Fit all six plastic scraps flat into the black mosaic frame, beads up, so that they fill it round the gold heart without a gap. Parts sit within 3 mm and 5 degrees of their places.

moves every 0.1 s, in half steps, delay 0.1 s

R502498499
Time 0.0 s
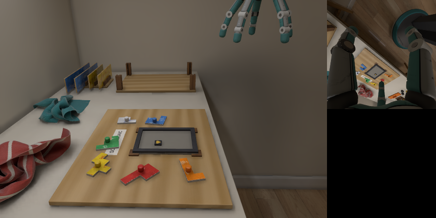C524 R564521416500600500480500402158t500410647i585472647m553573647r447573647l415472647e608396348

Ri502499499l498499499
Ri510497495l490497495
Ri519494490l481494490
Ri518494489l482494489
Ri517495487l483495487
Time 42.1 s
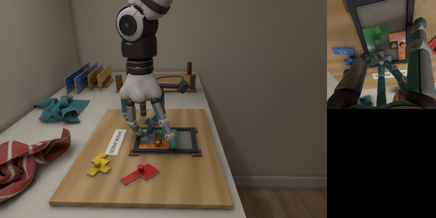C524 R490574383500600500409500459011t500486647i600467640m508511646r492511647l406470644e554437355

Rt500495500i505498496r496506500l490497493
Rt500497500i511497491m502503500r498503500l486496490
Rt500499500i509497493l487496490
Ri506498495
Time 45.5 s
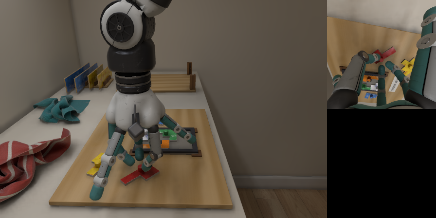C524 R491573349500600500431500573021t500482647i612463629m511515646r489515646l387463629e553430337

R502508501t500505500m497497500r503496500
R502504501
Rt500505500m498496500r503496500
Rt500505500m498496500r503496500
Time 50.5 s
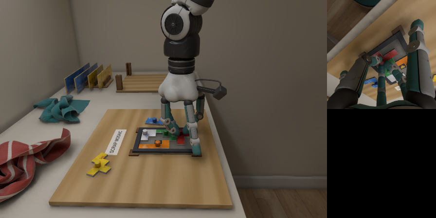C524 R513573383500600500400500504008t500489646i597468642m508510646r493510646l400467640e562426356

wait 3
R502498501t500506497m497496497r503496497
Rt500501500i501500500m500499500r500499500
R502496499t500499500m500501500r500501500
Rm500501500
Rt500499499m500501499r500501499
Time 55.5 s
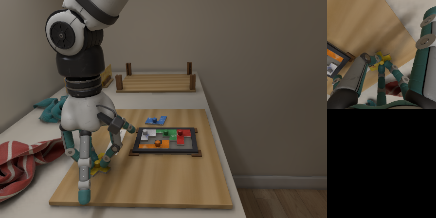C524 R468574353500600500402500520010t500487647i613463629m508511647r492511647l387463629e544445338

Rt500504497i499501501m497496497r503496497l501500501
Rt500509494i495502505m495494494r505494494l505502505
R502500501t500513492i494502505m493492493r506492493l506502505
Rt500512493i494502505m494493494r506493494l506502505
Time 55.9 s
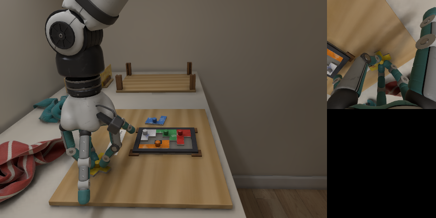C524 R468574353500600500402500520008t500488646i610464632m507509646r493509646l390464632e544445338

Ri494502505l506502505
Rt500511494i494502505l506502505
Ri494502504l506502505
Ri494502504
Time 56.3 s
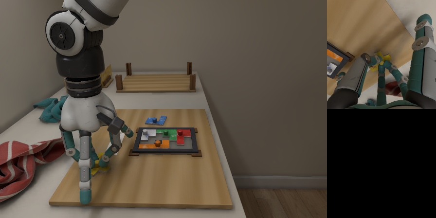C524 R468575353500600500402500520007t500489646i603467638m507509646r493510646l397467638e544445338

hold
Ri494502503r505492495
hold
Ri495501503
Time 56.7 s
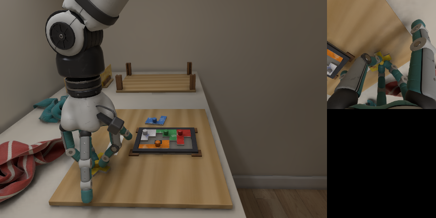C524 R468575353500600500402500520007t500489646i595470643m507510646r493510646l400468640e544445338

R502492501i495501502
R504484501500498500500
R507468504500492500500
R513460511500480500500
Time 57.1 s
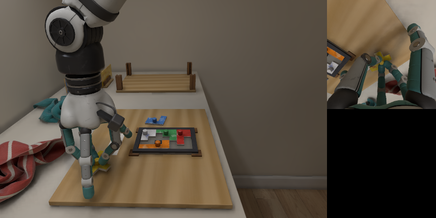C524 R468571353500600500402500518007t500489646i590471645m507510646r493510646l400468640e545443338

R525468520500462500500
R533482528500446500500
R541492534500430500500
R549496540500416500500
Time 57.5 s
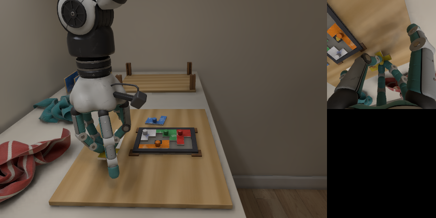C524 R475567358500600500402500480007t500489646i589471645m507510646r493510646l400468640e549436340

R552498543500410500500
R553498545500408500500
R555498545499406498500
R555498545500406500500
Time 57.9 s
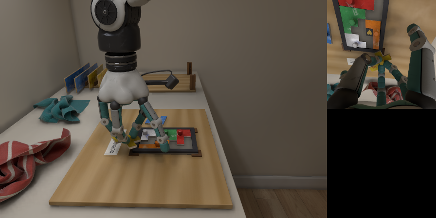C524 R486567368500600500437500422007t500489646i589471645m507510646r493510646l400468640e554431346

R552498543500408500500
R549498540502414499500
R543500533502426499500
R535504527500440500500
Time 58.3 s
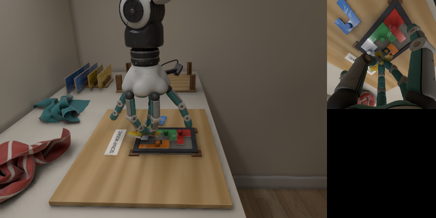C524 R496567376500600500494500400007t500489646i589471645m507510646r493510646l400468640e558428350

R522508519500460500500
R513512511500478500500
R507516504500490500500
R504514501
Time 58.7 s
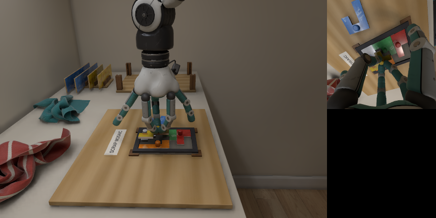C524 R499570379500600500515500401007t500489646i589471645m507510646r493510646l400468640e558428352

R502510499
hold
hold
hold
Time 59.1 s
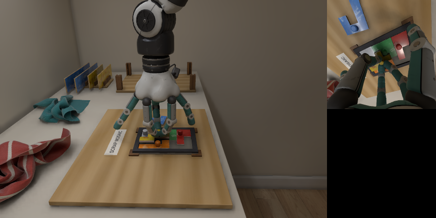C524 R499571379500600500515500401007t500489646i589471645m507510646r493510646l400468640e558429353

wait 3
R502500501500498500500
R502500501500496500500
R502502501
R502504499
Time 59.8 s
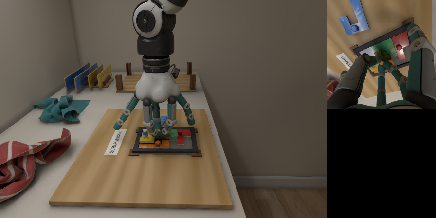C524 R499572379500600500517500401007t500489646i589471645m507510646r493510646l400468640e558430353

R502506499
R500506500
R500506500
R502504499
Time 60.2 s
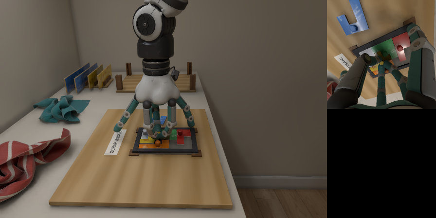C524 R499573379500600500517500401007t500489646i589471645m507510646r493510646l400468640e557431353

R502502501
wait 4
R504498499t500505497m497496497r503496497
Rt500499500m500499500r500499500
R502496499m500501500r500501500
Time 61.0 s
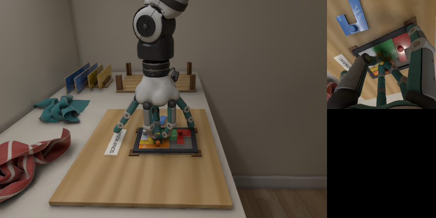C524 R499574379500600500517500401008t500488646i589471645m507510646r493510646l400468640e557431353

Rm500501500r500501500
Rt500500499m500501500r500501500
Rt500499500m501501500r499501500
Rt500497499m502503499r498503499
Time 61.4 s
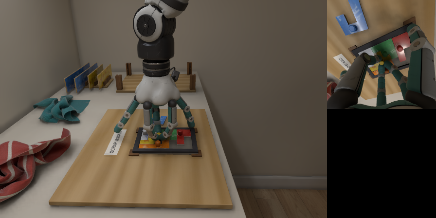C524 R499573379500600500517500401011t500487646i589471645m508511647r492511647l400468640e557431353

Rt500497500
Ri509497496m502502500r498502500l495498496
Rt500498501i516495491l494498495
Ri515495490r499501501l494498495
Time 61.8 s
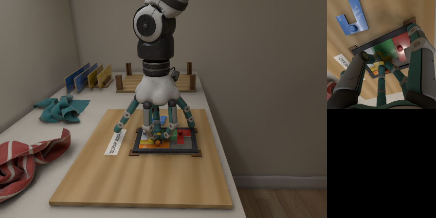C524 R499573379500600500517500401017t500484646i595469642m510514646r490514646l398467639e557431353

Ri511497492m500501501l492497493
Ri509497493l492498493
Rl494498495
Ri504499496
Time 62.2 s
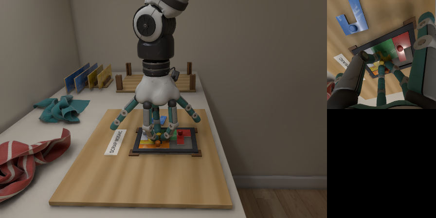C524 R499573379500600500517500401019t500483646i610464632m510515647r489514647l390464631e557431353

R502492501
R502486501
R501474504
R499468513
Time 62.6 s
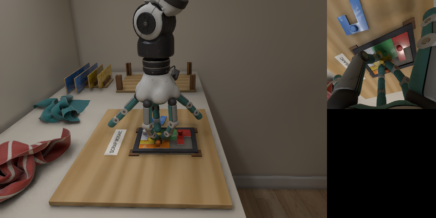C524 R499572379500600500517500401019t500483646i612464629m510515647r489514647l387463629e558429353

R499476532
R494490550500502500500
R491498569
R489502578500502500500
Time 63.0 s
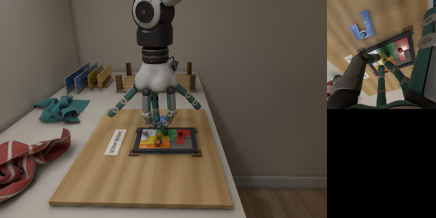C524 R498568387500600500516500401019t500483646i612464629m510515647r489514647l387463629e559430357

R492504573
R494504558500502500500
R496502537
R499500519
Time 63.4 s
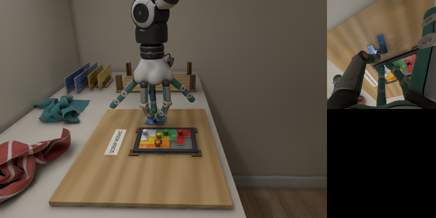C524 R496569401500600499515499401019t500483646i612464629m510515647r489514647l387463629e559436363

hold
hold
hold
hold
hold
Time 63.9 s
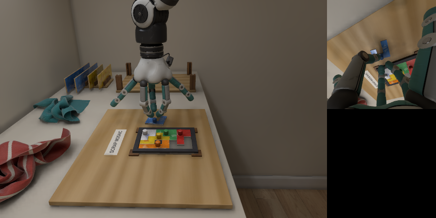C524 R496569403500600500515500401019t500483646i612464629m510515647r489514647l387463629e559436363

hold
R502502499
R502506499
R502512499
R500516500
R502516499
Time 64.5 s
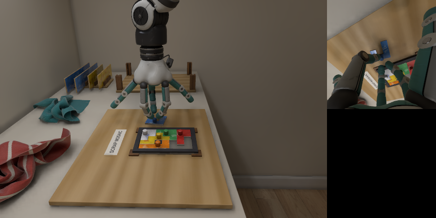C524 R496571403500600500515500401019t500483646i612464629m510515647r489514647l387463629e558438364

R502514499t500501500m499498500r501499500
R502510499t500504500m497495500r503496500
hold
R502500499t500504500m497495499r503496500
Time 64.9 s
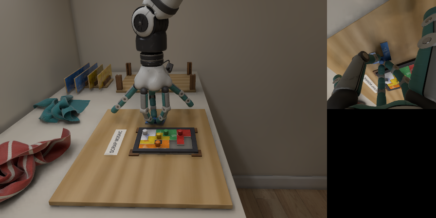C524 R496574403500600500515500401014t500485646i612464629m509512647r491512647l387463629e557440364

Rt500504500m496495499r503496499
Rt500499500m498497500r503495500
Rt500503498i499500501m497497498r503497498
R500500500t500508495i497501503m495494495r505494495l503501503
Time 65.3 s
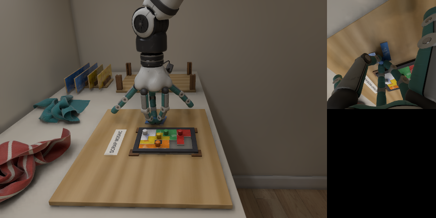C524 R496574403500600500515500401009t500486647i612464629m507509648r492509648l387463629e557440364

Rt500513492i494502505m493492493r506492493l506502506
R502500499t500512493i494502505r506493494l507503506
Ri494502505m494493494l507502506
Ri494502505l506502505
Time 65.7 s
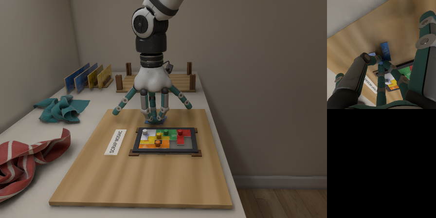C524 R495575403500600500515500401007t500488646i607465634m506509646r493509646l394466635e557440364

Ri494502504m495492495l506502505
Ri494502504l504501503
Ri494502504
Ri493502504
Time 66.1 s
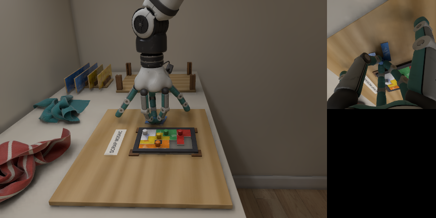C524 R496575403500600500515500401007t500488646i600468639m507509646r493509646l400467640e557440364

Ri493502504
Ri493502504
R502490499
R503480497
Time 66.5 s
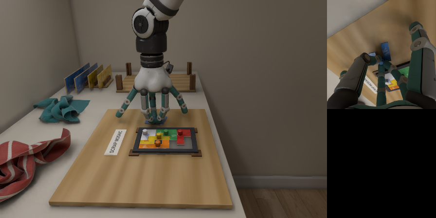C524 R496574403500600500515500401007t500488646i592470644m507509646r493509646l400467640e557440364

R508466485501498502500
R516460470500496500500
R525468451500492500500
R536484431500486500500
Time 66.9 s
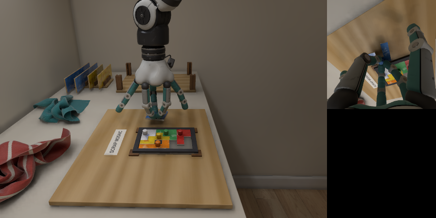C524 R498568398500600500517500401007t500488646i590471645m507509646r493509646l400467640e560432360

R545494412500484500500
R549498405500482500500
R547500411500484500500
R540502424499486498500
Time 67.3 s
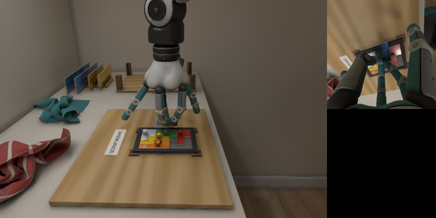C524 R507567380500600500529501404007t500488646i590471645m507509646r493509646l400467640e563422351

R530508446499490498500
R518512468498494501500
R510516485
R505516494
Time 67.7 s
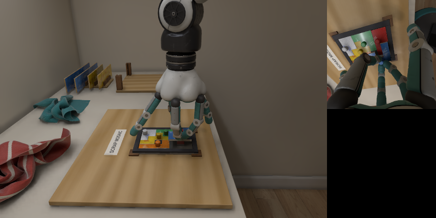C524 R512569369500600500535500406007t500488646i590471645m507509646r493509646l400467640e563421348

R502512499
hold
R502500501
hold
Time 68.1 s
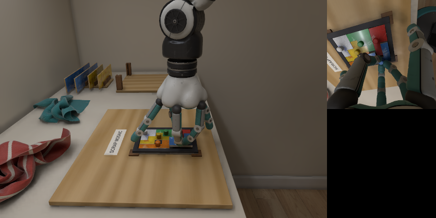C524 R512571369500600500535500406007t500488646i590471645m507509646r493509646l400467640e562422349

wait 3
R502500499
hold
R502502499
R502504501
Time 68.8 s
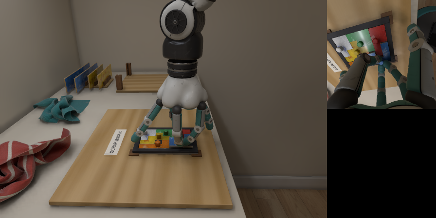C524 R512572369500600500535500406007t500488646i590471645m507509646r493509646l400467640e562422349

R502506501
R502506499
R502506499
R502504499
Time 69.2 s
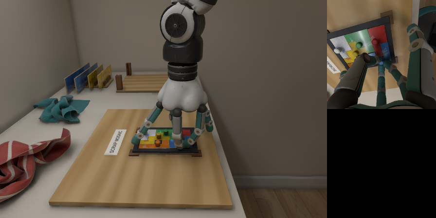C524 R513573369500600500535500406007t500488646i590471645m507509646r493509646l400467640e561423349

R502502501
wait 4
Rt500505497m497496497r503496497
R501498502t500499500m500499500r500499500
Rm500501500r500501500
Rm500501500r500501500
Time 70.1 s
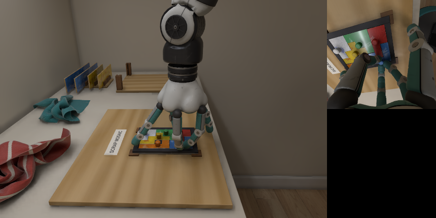C524 R512574369500600500535500406009t500486646i590471645m507509647r492510647l400467640e561423349

R502498499t500500499m501501500r500501500
Rt500499500r499501500
Rt500496500m502503500r498503500
Rt500497500
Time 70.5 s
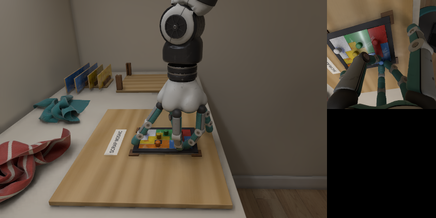C524 R512574369500600500535500406012t500485646i590471645m508511647r492511647l400467640e561423349

Ri508498496m502503500l496499497
Ri513496492l492497493
Rt500500501i513496492m501502500r499501500
Ri512496491l494498495
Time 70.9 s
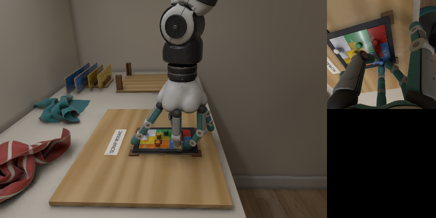C524 R512574369500600500535500406018t500483646i599468640m510514647r490514647l397466638e561423349

Rt500499501i511496491
Ri508497493l495499496
hold
R502494501i503499498
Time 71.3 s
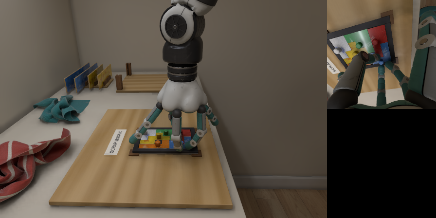C524 R512573369500600500535500406020t500482647i611464631m510515647r489514647l394466636e561423349

R502486501t500499500m501501500r499501500l496499497
R500468500t500495500m503504500r497504500
R496450499t500492500m505507500r495507500l496499497
R487432498t500490500m506509500r494509500l496498496
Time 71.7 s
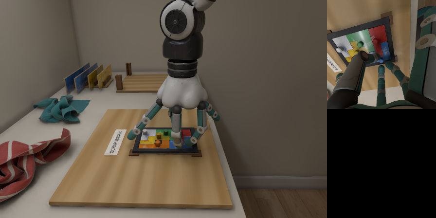C524 R512569369500600500535500406025t500479647i613463629m512517646r488516646l391465633e564419348

R478424496t500492500m505507500r495507500l497499497
R467422495l497499497
R463430494
R465446493l497499497
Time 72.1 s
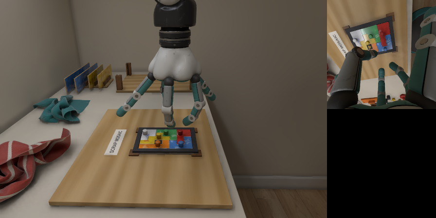C524 R506553368500600500535500406044t500470647i613463629m517524646r482524646l389464631e569413344

R471466494
R482484497
R492494500
R500498500500500500500
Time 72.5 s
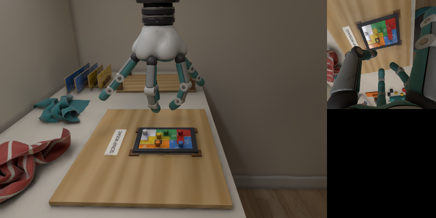C524 R501547367500600500535500406045t500469647i613463629m518525647r482525646l389464631e569413342

hold
R502498501
hold
hold
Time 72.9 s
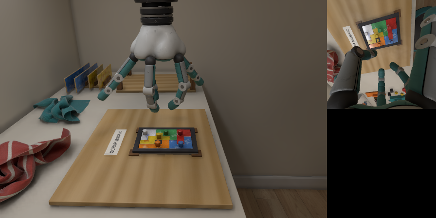C524 R501547367500600500535500406045t500469647i613463629m518525647r482525646l389464631e569413342

hold
hold
hold
hold
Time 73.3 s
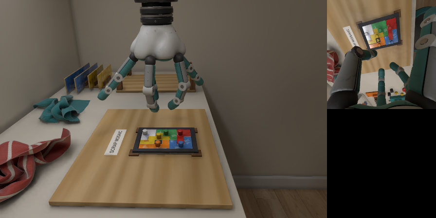C524 R501547367500600500535500406045t500469647i613463629m518525647r482525646l389464631e569413342

done
